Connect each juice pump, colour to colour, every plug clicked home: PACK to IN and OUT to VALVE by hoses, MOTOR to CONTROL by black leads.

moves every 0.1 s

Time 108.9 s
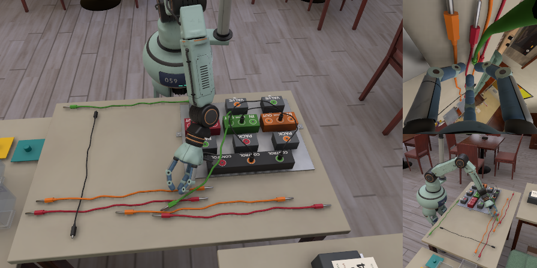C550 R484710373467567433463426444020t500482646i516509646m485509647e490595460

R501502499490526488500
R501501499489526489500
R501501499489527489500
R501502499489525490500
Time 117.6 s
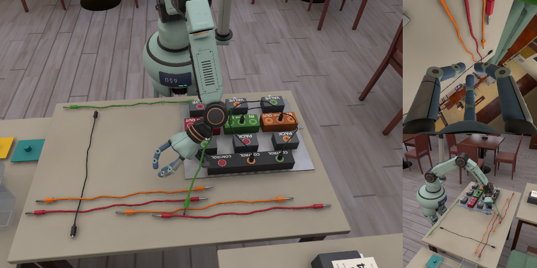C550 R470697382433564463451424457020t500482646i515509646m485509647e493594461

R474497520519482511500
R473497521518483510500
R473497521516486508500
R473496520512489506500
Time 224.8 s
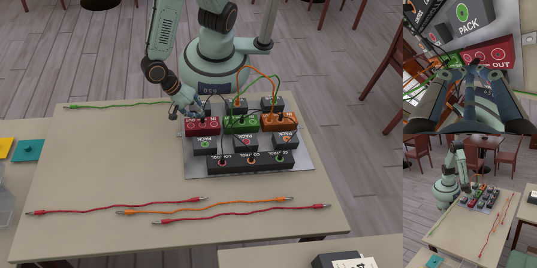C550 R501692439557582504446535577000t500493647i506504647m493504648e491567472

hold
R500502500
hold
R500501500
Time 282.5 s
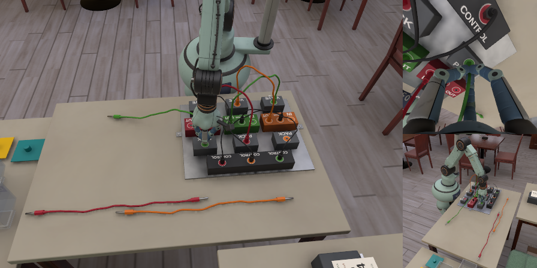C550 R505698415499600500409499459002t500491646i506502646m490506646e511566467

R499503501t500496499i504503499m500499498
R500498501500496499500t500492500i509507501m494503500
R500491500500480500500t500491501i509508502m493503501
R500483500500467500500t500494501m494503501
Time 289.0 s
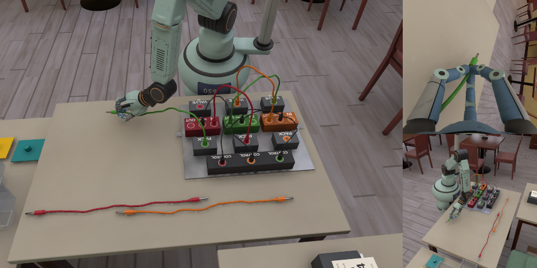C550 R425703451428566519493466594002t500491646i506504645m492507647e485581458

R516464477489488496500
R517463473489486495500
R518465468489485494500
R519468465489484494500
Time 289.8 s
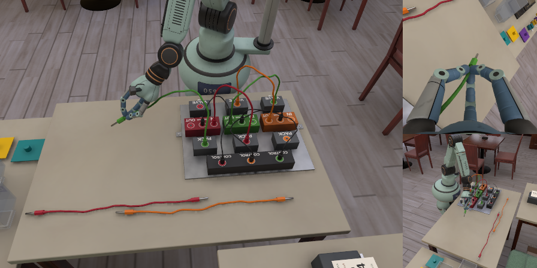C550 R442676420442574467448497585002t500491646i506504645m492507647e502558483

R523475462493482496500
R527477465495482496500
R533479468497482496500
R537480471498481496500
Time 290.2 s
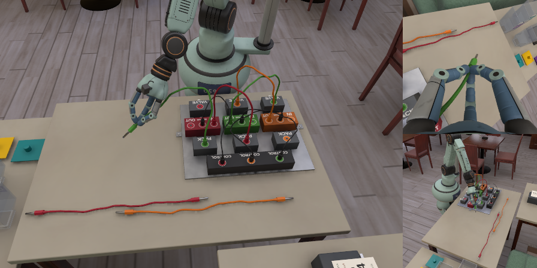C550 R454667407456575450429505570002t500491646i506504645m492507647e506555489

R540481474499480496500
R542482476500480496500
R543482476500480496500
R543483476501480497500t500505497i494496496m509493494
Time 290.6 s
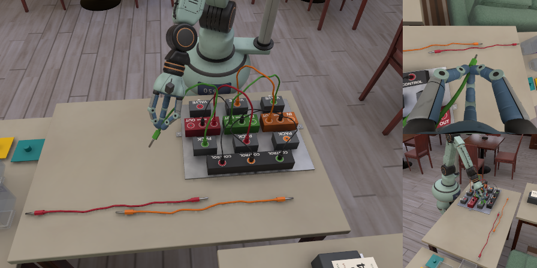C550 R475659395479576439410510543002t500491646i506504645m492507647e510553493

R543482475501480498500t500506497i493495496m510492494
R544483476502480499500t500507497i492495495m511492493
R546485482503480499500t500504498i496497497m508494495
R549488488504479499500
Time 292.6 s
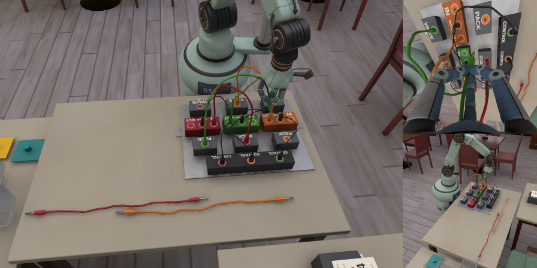C550 R558664432500599515444512418002t500491646i506504645m491507647e526555488

R494534527518488515500
R492531520515490514500
R493529515511493510500
R495526511507496506500
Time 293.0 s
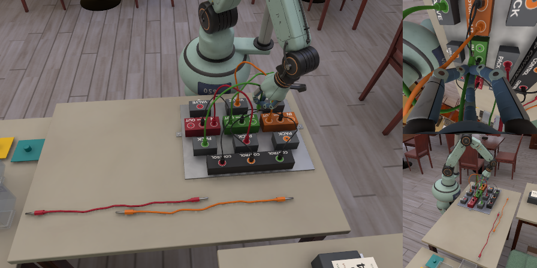C550 R554679442476590535454521414002t500491646i506504645m491507647e535563475

R495520507504498503500
R497514503501499501500
R498508501
hold
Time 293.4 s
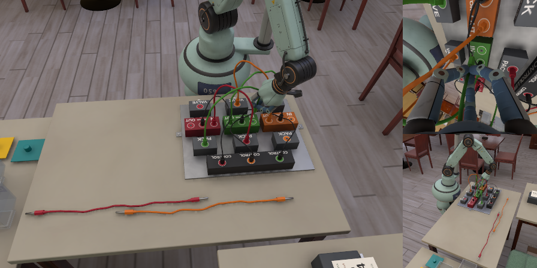C550 R552684444474589537455522413002t500491646i506504645m491507647e537566471

R500500500
hold
R500500500499500500500
R500499500494500501500
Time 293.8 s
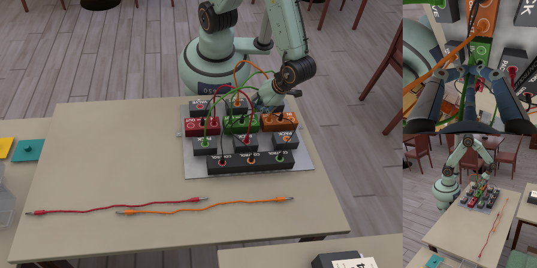C550 R552684443474590535455521413002t500491646i506504645m491507647e537566472

R500497501488500502500
R500497502486500502500
R501497501487500502500
R501500500492500501500
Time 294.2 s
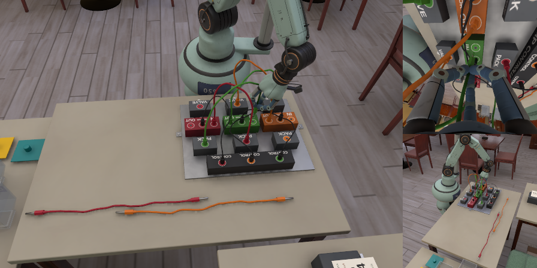C550 R553683443471594518455503411002t500491646i506504645m491507647e536561479

R500503500497500500500
R499504499
R500503500
hold
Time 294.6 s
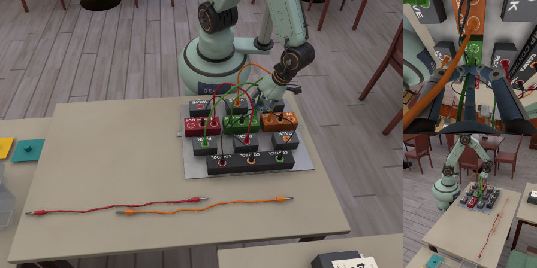C550 R552685443471594517455502411002t500491646i506504645m491507647e536561479

hold
hold
hold
hold
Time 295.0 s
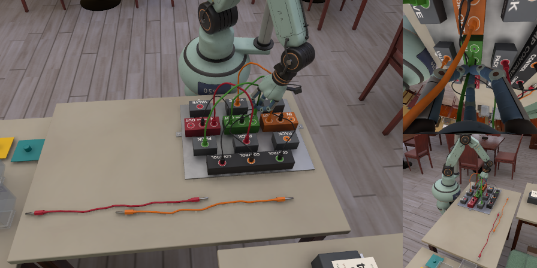C550 R552685443471594517455502411002t500491646i506504645m491507647e536561479

hold
R500504500
R500507499
R500507499
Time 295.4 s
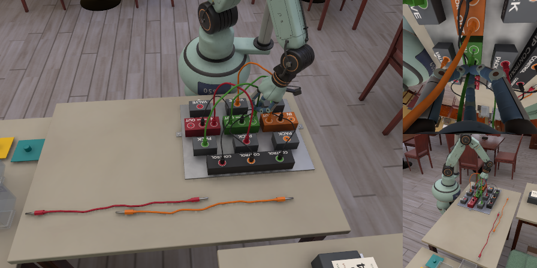C550 R552687443471594517455502411002t500491646i506504645m491507647e536562478

R500505500
R500504501
R500504500
R500504500
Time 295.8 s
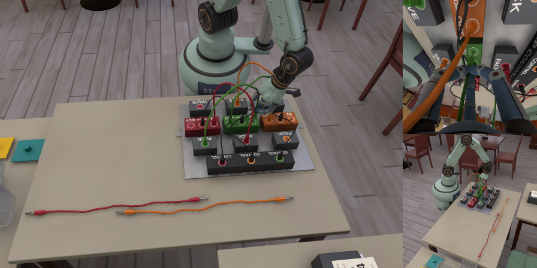C550 R552688443471594517455502411002t500491646i506504645m491507647e537563477

R500503500
R500504500
R500505500
R500505500
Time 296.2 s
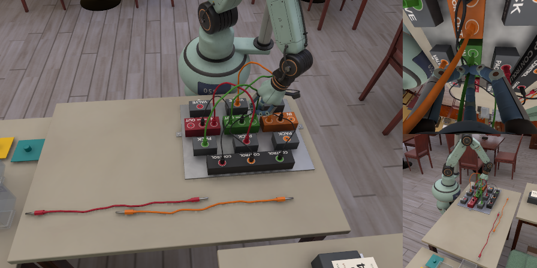C550 R552690443471594517455502411002t500491646i506504645m491507647e538564476

R500505500
hold
R500502500
R500502500
hold
R499502500499500500500
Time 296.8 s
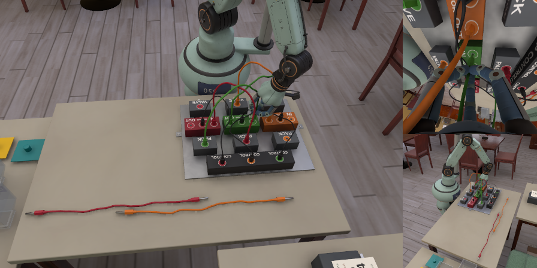C550 R552691443471594517455502411002t500491645i506504645m492507647e538564475

R498501501497500495500t500502499i499499499m505496497
R497500502494500490500t500497501i504502501m499499499
R496501502492500487500t500493501i508504502m495501500
R496502502492500486500t500493501i508505502m495501500
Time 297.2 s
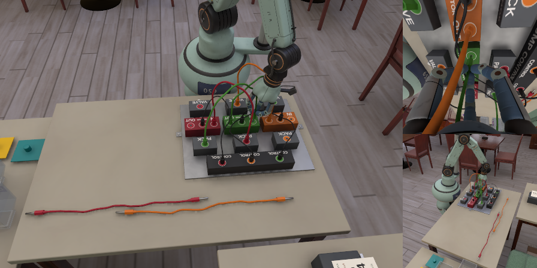C550 R552691444486599508455501411010t500486646i511506646m489507647e533560480

R496504502493500487500t500495501i505503501m495502500
R496504502493500488500t500499500m498501500
R497502501495500492500
hold
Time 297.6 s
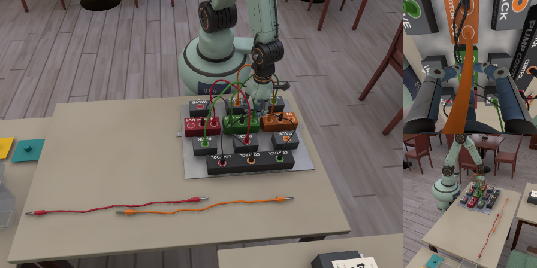C550 R551693444500600500455500411016t500484647i514508647m486508646e528557484

hold
hold
hold
R501500501t500505500i495497500m504498500
hold
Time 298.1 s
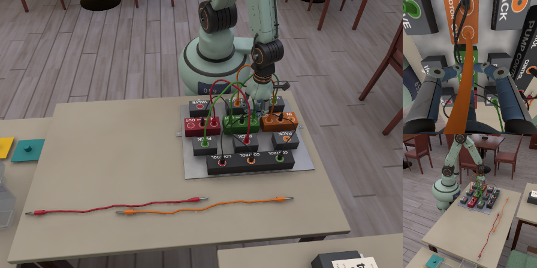C550 R551692444500600500455500411014t500485647i513508647m487508647e528557485

Rt500505500i495497500m504497500
R500501500t500500499i495497500m505497500
Rt500499500i495497500m500499500
R500502500i495497500
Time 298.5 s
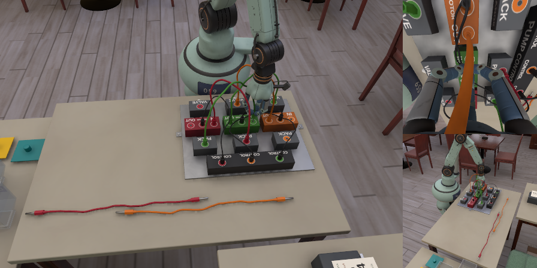C550 R551692444500600500455500411006t500487647i507504647m490506647e528557485

R501506500i494497499
R500510500t500506497i492495495m509495496
R500514501
R500517501
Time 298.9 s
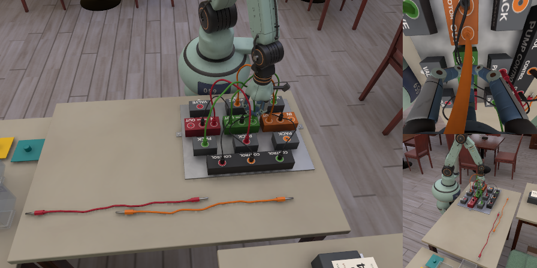C550 R551694444500600499455499411004t500487646i505503647m490506646e528558483

R500518501
R500518502
R500521503
R499520503
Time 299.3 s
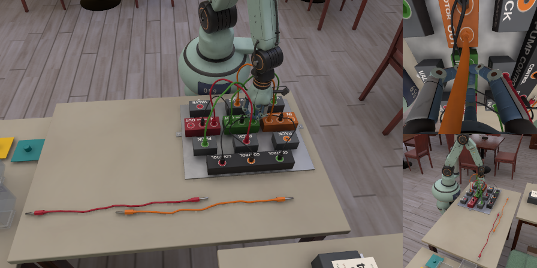C550 R551698443500600499455499411004t500487646i507502647m493507645e530560480

R499516503
hold
hold
R500511503t500505498i492498496m504495498
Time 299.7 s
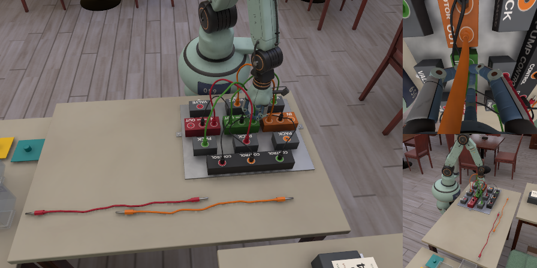C550 R551698443500600499454499411004t500487646i507502647m493507645e530560479

R500506503t500501499i499501498m499497500
R499502503t500496500i506505499m493500501
R499498502t500495501i508506500m491501502
R499492501t500495501i508506500m490502502
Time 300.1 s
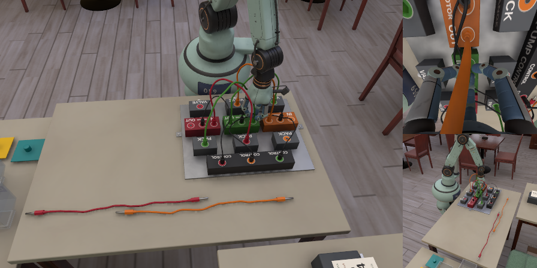C550 R551697444500600500455499411013t500484646i513507646m489506645e530559480

R500486500t500498501i504503501m491503503
R502482498m492503502
R504480495m496502501
R506479493m501500500
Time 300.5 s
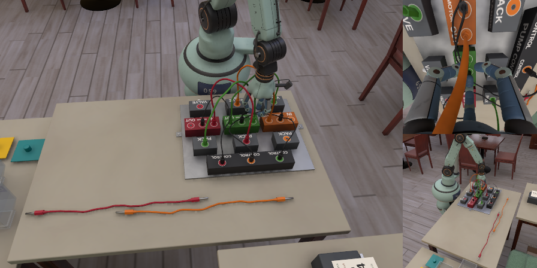C550 R552689443500600500455500411022t500482647i516509647m482510647e527556486

R507480492
R507480492
R506480493m502500500
R505479494
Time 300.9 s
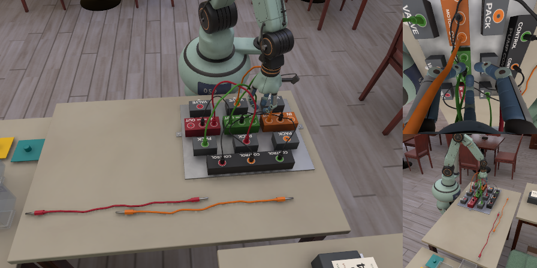C550 R555681439500600499455500411020t500482647i516509647m484509647e526555490

R503476497
R502468498
R501459500501499501500
R500455500499497497500
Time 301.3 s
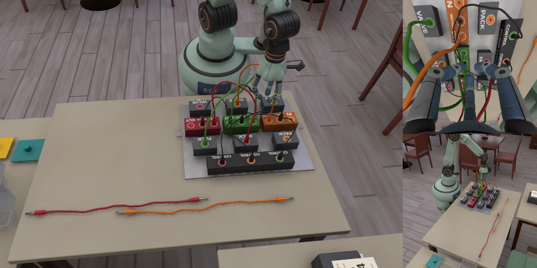C550 R556666439501600499456499410020t500482647i515509647m485509647e522552498

R499452497496494494500
R498457485495491491500
R499468470497489490500
R500486456500488491500
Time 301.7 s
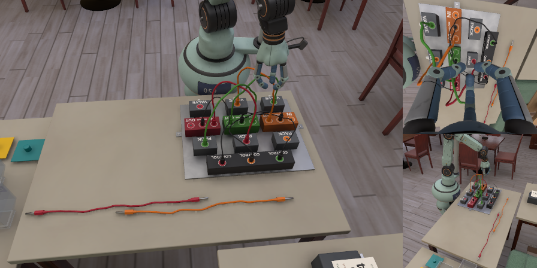C550 R556649430516599494469499405020t500482647i515509647m485509647e517550507

R500504448502487491500
R499516446502486491500
R499521449501486490500
R499526452500485489500
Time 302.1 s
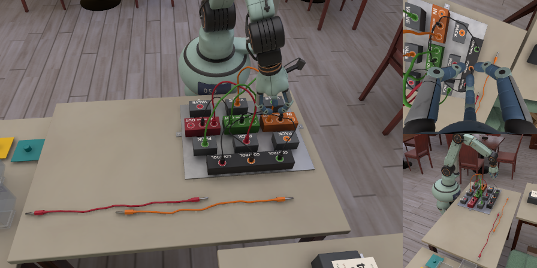C550 R556654410528596502487506401020t500482647i515509647m485509647e521556485

R499529453498485488500
R500531453496484487500
R500532454494484486500
R499533456492485485500
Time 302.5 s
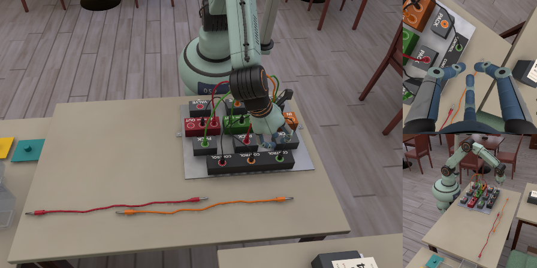C550 R557668387547588507515500401020t500482647i515509647m485509647e520571461

R499535459491485485500
R499542467490485485500
R500549474490486484500
R500551479489487484500
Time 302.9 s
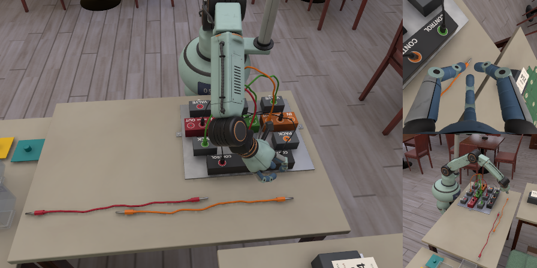C550 R557684374563577508533483407020t500482647i515509647m485509647e516591443

R499550481488488485500
R500544486490491487500
R500537491492494491500
R500528495495497495500
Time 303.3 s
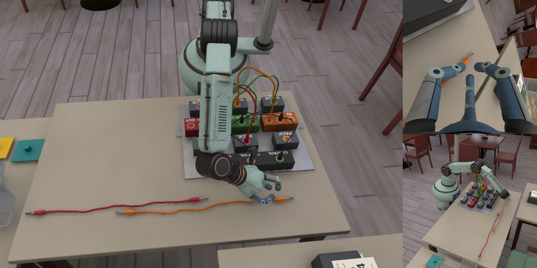C550 R557704367576565508541462417020t500482647i515509647m485509647e512612433

R500519499
R500510500
hold
hold
hold
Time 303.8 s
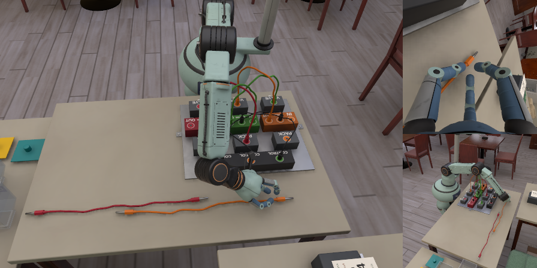C550 R557708367576564508541461417020t500482647i515509647m485509647e512617432

R504506500
R508513500
R507515500
R504512500
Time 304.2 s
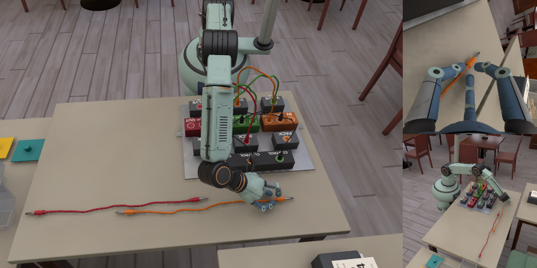C550 R559711367576564508541461417020t500482647i515509647m485509647e513620431

R502509501500501500500
R501507501
R500504500
hold
